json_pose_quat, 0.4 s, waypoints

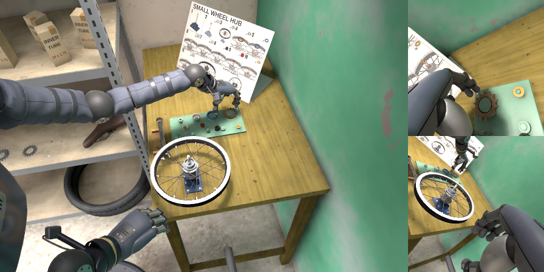R 348 22 201, 19 17 -97, 70 67 26, 45, tips 15 17 124, 21 77 125, 4 77 125, -12 77 122, -27 80 109. L 644 508 60, 1 0 -100, -93 -36 -1, 65, tips 15 -7 124, 24 -86 125, 7 -87 125, -10 -40 66, -21 -39 59. Base. Camera 475 -289 897, 6 63 -77, 98 -17 -6
{"right": {"position": [0.348, 0.022, 0.201], "rotation": [0.054, 0.389, 0.912, 0.117], "gripper": 0.045, "thumb": [0.015, 0.017, 0.124], "index": [0.021, 0.077, 0.125], "middle": [0.004, 0.077, 0.125], "ring": [-0.012, 0.077, 0.122], "little": [-0.027, 0.080, 0.109]}, "left": {"position": [0.644, 0.508, 0.060], "rotation": [0.002, -0.824, 0.566, -0.005], "gripper": 0.065, "thumb": [0.015, -0.007, 0.124], "index": [0.024, -0.086, 0.125], "middle": [0.007, -0.087, 0.125], "ring": [-0.010, -0.040, 0.066], "little": [-0.021, -0.039, 0.059]}, "base": [0.000, 0.000, 0.000]}

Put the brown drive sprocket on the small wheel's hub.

{"left": {"position": [0.661, 0.514, 0.026], "rotation": [0.006, -0.824, 0.566, -0.005], "thumb": [0.016, -0.006, 0.124], "index": [0.023, -0.087, 0.125]}}
